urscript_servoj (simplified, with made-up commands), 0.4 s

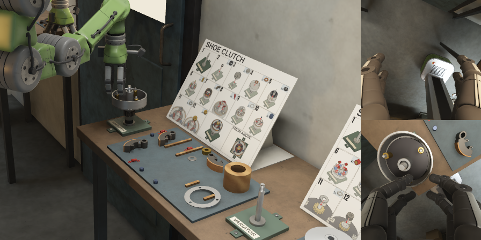R joints -33 -13 84 37 129 135 -72, 449 43 147, 1 0 -100, -57 -82 -1, 28, tips 19 -21 147, 18 23 147, -18 18 146, -18 -18 146. L joints 34 -11 78 46 61 -149 137, 442 439 167, 0 0 -100, 34 -94 0, 126, tips 18 74 147, 18 -74 147, -18 -74 147, -18 74 147. Torso joints 795. Base. Camera -272 -1279 762, 54 73 -43, 82 -57 5
right: servoj([-0.5785, -0.2291, 1.4576, 0.6384, 2.2561, 2.3589, -1.2645])
right: rq_move(198)
right: set_thumb([0.019, -0.021, 0.147])
right: set_index([0.018, 0.023, 0.147])
right: set_middle([-0.018, 0.018, 0.146])
right: set_ring([-0.018, -0.018, 0.146])
left: servoj([0.5853, -0.1903, 1.3605, 0.8047, 1.0599, -2.5999, 2.3923])
left: rq_move(0)
left: set_thumb([0.018, 0.074, 0.147])
left: set_index([0.018, -0.074, 0.147])
left: set_middle([-0.018, -0.074, 0.147])
left: set_ring([-0.018, 0.074, 0.147])
set_torso([0.795])
set_base([0.000, 0.000, 0.0000])

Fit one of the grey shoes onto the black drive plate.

right: servoj([-0.3658, -0.5457, 1.5823, 0.8150, 2.2644, 2.3514, -1.9410])
right: rq_move(169)
right: set_thumb([0.019, -0.029, 0.146])
right: set_index([0.018, 0.030, 0.147])
right: set_middle([-0.018, 0.029, 0.146])
right: set_ring([-0.018, -0.028, 0.146])
left: servoj([0.5860, -0.1860, 1.3781, 0.7884, 1.0717, -2.6143, 2.4034])
set_torso([0.790])
set_base([0.000, 0.000, 0.0002])
